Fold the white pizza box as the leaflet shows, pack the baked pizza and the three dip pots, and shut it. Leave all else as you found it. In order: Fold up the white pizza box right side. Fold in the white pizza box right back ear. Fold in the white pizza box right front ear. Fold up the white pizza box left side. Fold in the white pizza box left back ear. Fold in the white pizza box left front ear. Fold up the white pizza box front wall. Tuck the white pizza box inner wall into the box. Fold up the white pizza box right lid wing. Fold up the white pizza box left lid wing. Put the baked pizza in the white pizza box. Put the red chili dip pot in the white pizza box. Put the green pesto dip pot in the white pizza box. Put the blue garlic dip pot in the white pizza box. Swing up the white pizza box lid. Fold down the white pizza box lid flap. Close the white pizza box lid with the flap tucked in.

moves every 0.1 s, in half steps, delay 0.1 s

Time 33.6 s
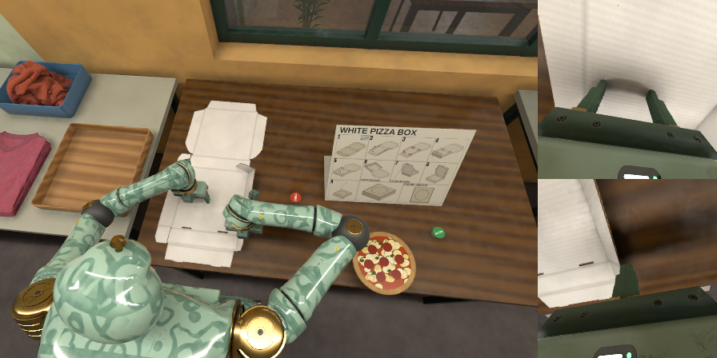C564 R474735311500600501599501488000e546679297 L425748348500600501599500488070e359710322

R428524483498500499500
R420508513
R432506532
R452504550
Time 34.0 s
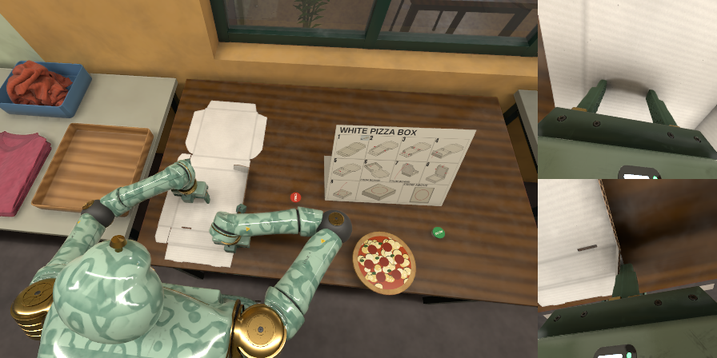C564 R462741305500600501599500488000e535686305 L425748348500600501599500488070e359709322

R467504562
R489502566
R511502561
R533502552
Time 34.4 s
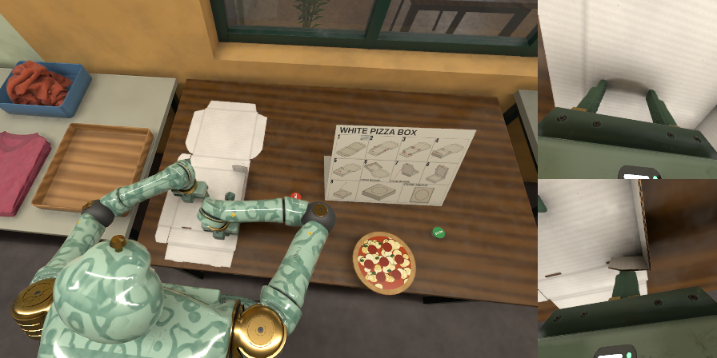C564 R455742317500600500599500488000e527685310 L425748348500600501599500488070e359710322

R547504542
R540504530
R526504519
hold
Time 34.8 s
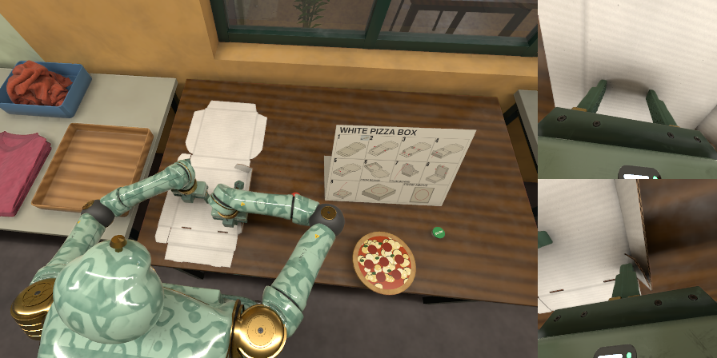C564 R462742325500600500599500488000e533683307 L426748348500600501599500488070e359710322

R505504503
hold
hold
hold
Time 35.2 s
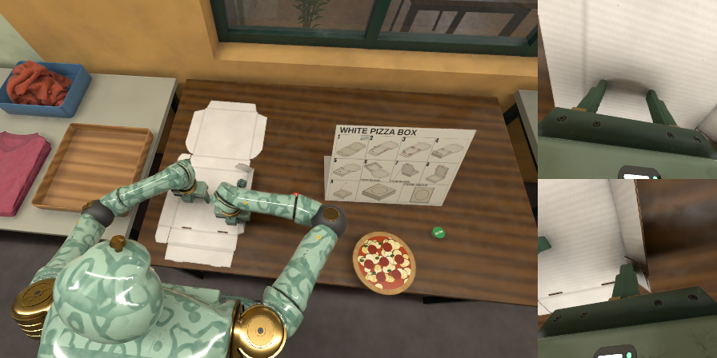C564 R464742326500600500599500488000e534683306 L426748348500600501599500488070e359710322

R483484520500500500510
R469462537500500500530
R470448547
R486448548500500500540 L497518498499498502482
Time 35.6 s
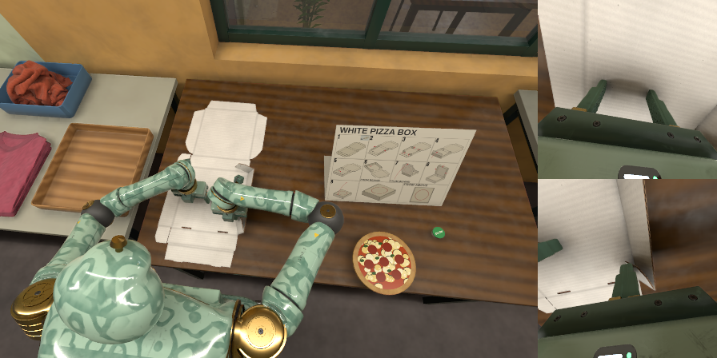C564 R460738330500600501599500488000e530681309 L426748348500600501599500488070e359710322

R501468546499500497540 L483494501
R512492544500500493540 L459470505499498502463
R514506542499500490540 L429462511500500500500e439474499
R514510537499500490540 L403474514500500500480e421486485
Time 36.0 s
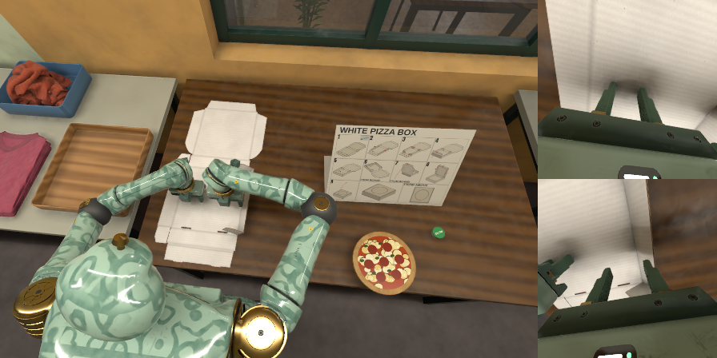C564 R460730339502600500599498488058e526675312 L422746349500600500599500489031e356707323

R510530525500500493530 L389488517
R507554514 L391494518499502502489
R504570505 L402510516
R503574499 L417530511
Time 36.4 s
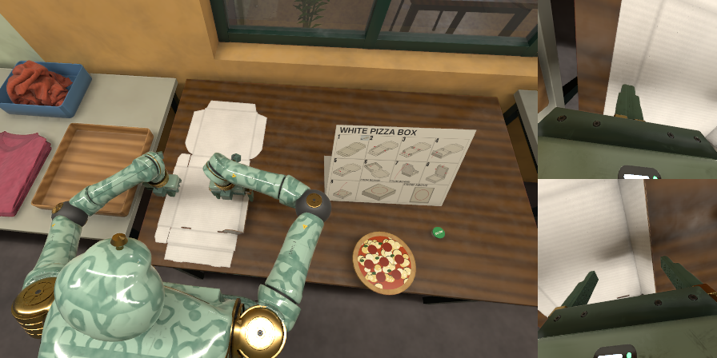C564 R462736345507600499599493488110e523676313 L401741352500600500599500488000e339705319

R499560497 L450542508
R498540499 L483542504e500532478
R497520501 L518526497
R497518501 L537510495
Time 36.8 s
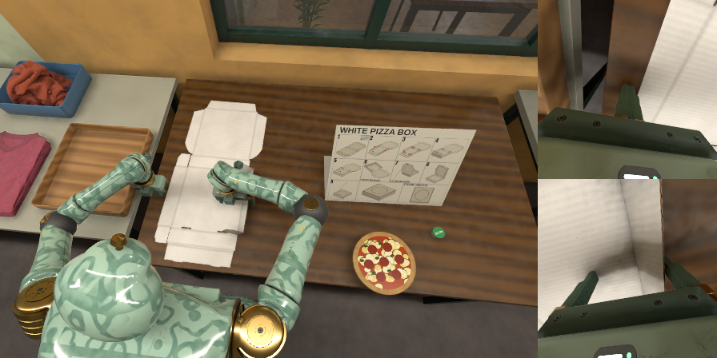C564 R462747346507600500599493488109e522682313 L389748354500600500599500488000e332709312

L530502498
hold
R497516498
hold
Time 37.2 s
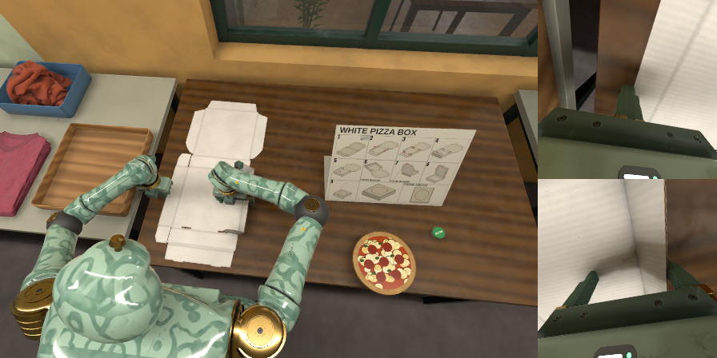C564 R461747346505600500599495488108e523683312 L393749353498600500599502488000e335710314

L514502497499500494500
R498518499 L514496497498500492500
R498520499 L514488497497500486500
L517484496496500473500
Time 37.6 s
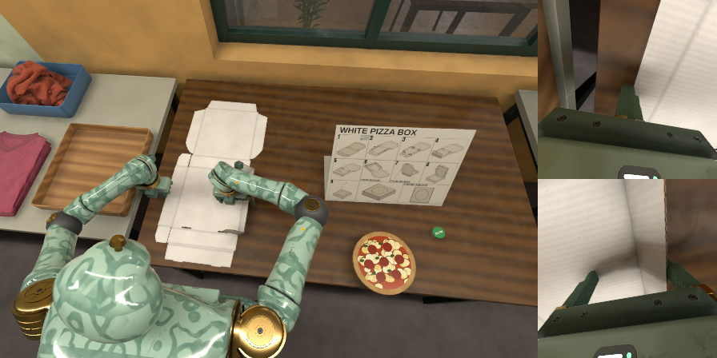C564 R461747346505600500599495488108e523683312 L393748353499600500599501488000e335710314

L521484497493500462500
L524486496494500458500
L527484496495500456500
L532482494493502455500
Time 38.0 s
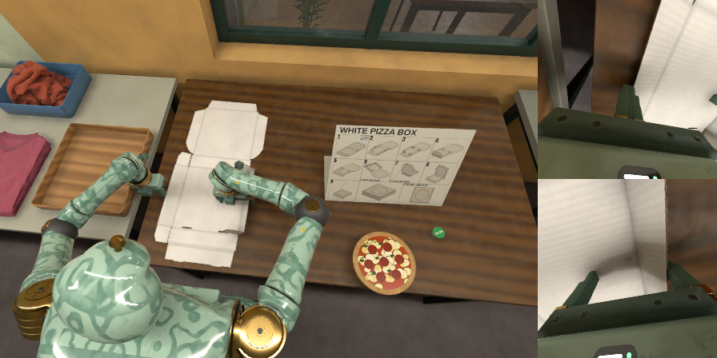C564 R461747346505600500599495488107e523683312 L394745353521598498597479489000e331712309

L535484494494502458500
L540486493
L545488493498500496500e522506514
L553490491500500514500
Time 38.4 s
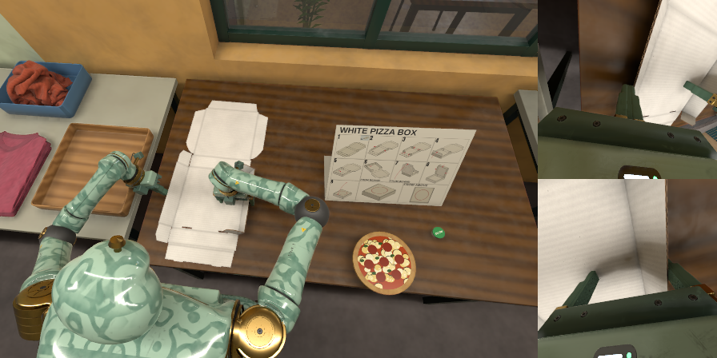C564 R461747346505600500599495488107e523683312 L398740353540591496591459489000e329715305

R498520499497500493500 L555492492503500528500
L552498493503500535500
L552506493502500537500
L546514494502500537500
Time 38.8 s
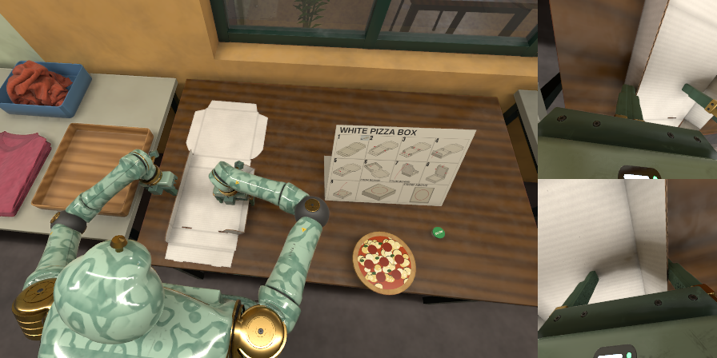C564 R461747346505600500599495488108e523683312 L408739352520598498597480488000e338710315

L538518496505500534500
L524514499503500521500
hold
hold
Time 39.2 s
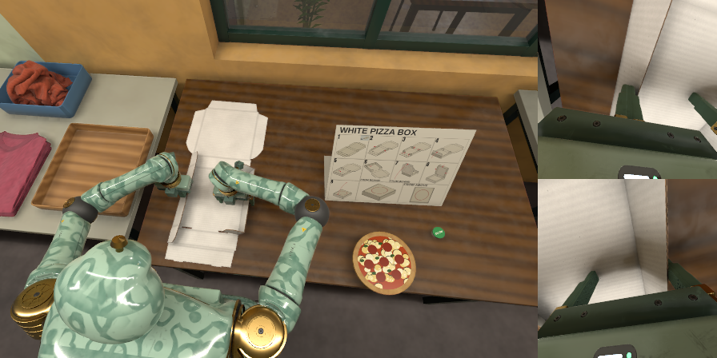C564 R461747346505600500599495488108e523683312 L413741351499600500599501488000e349704323

L507504500
hold
hold
hold
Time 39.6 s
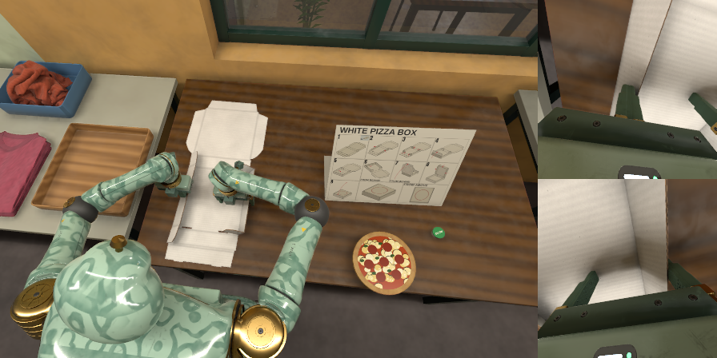C564 R461747346505600500599495488108e523683312 L413741351499600500599501488000e349703323

L478482512
L448464529
L432472554501500498500
L439496573e485504493
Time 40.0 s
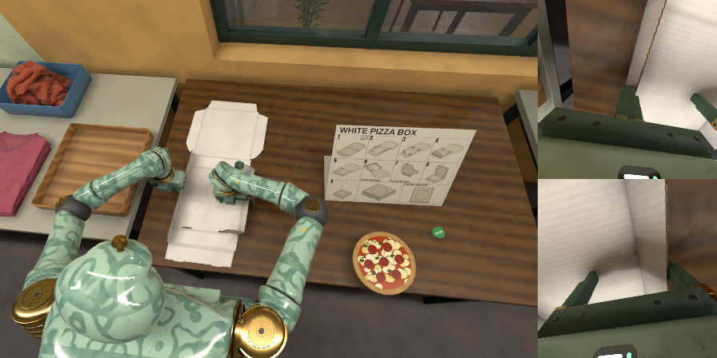C564 R461747346505600500599495488108e523683312 L407736354500600500599500488000e345701323

L462512590
L485518597
L503516604
L510516604
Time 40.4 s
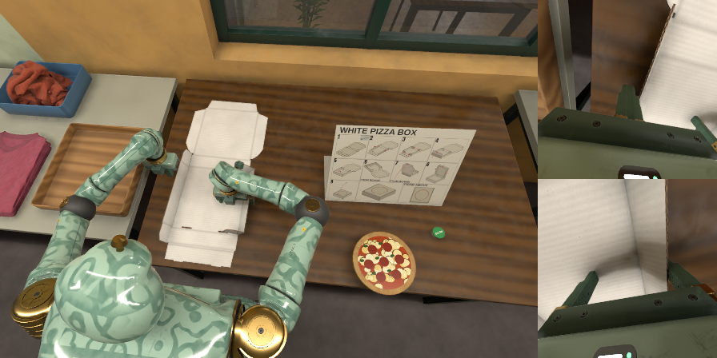C564 R461747346505600500599495488108e523683312 L400738373500600499599500488000e348702324

L514518601
L517518596
L542514565
L571510526
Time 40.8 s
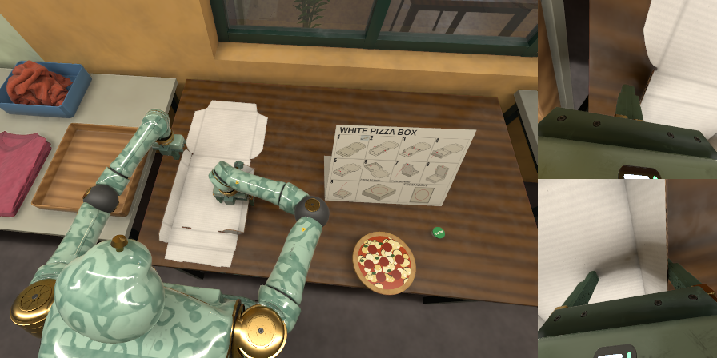C564 R461747346505600500599495488108e523683312 L403741393500600499599500488000e367697329

L579506496
L572504477
L553504458
L536502444
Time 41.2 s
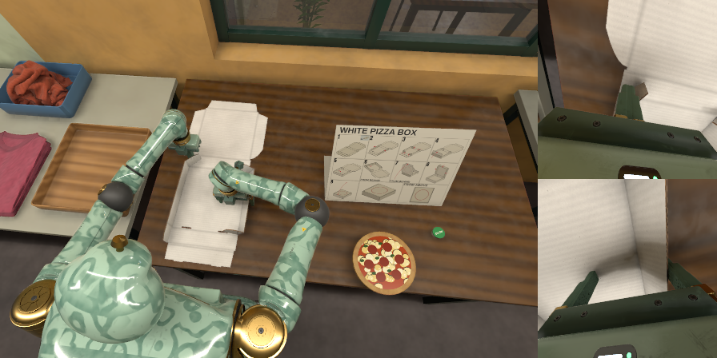C564 R461747346505600500599495488108e523683312 L418742391500600500599500488000e380693330

L513504439
L493504441
L469504449
L453504458
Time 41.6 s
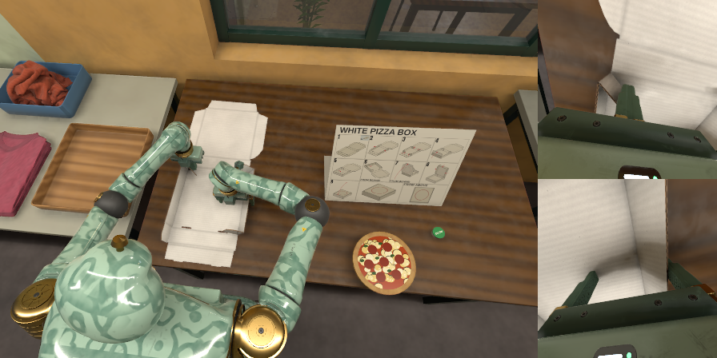C564 R461747346505600500599495488108e523683312 L420741378500600501599500488000e372702327

L453504473
L464502482
L483488460
L497472427
